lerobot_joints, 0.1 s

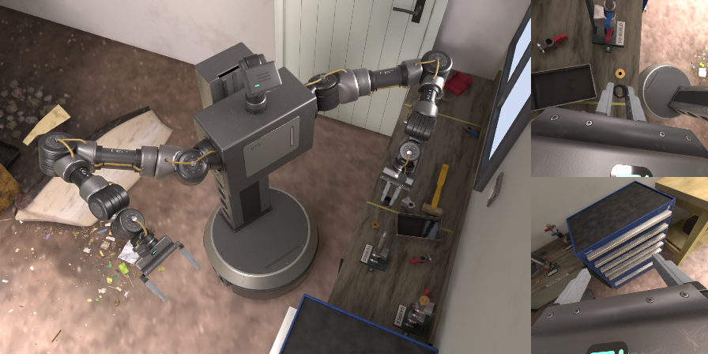R joints 62 129 -51 144 -28 5 -62, 353 -467 333, 83 20 -53, 20 -98 -6, 110. L joints 104 69 -109 132 -51 3 -94, 426 281 119, 19 -47 -86, -92 -39 1, 21. Torso joints 600. Base. Camera 891 -504 1560, -46 29 -84, 57 82 -4
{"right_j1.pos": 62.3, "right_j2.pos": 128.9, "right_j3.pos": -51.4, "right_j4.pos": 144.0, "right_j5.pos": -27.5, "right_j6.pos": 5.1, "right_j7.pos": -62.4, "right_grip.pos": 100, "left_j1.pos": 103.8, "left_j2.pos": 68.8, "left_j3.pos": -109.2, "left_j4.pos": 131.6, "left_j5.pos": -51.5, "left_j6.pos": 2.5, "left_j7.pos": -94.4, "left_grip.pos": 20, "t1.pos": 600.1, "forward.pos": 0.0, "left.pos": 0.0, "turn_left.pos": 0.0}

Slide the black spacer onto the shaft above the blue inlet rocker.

{"right_j1.pos": 62.4, "right_j2.pos": 128.9, "right_j3.pos": -51.4, "right_j4.pos": 143.9, "right_j5.pos": -27.5, "right_j6.pos": 5.3, "right_j7.pos": -62.4, "right_grip.pos": 100, "left_j1.pos": 107.3, "left_j2.pos": 62.8, "left_j3.pos": -106.1, "left_j4.pos": 131.5, "left_j5.pos": -54.2, "left_j6.pos": -0.6, "left_j7.pos": -77.8, "left_grip.pos": 15, "t1.pos": 600.0, "forward.pos": 0.1, "left.pos": 0.0, "turn_left.pos": 0.0}
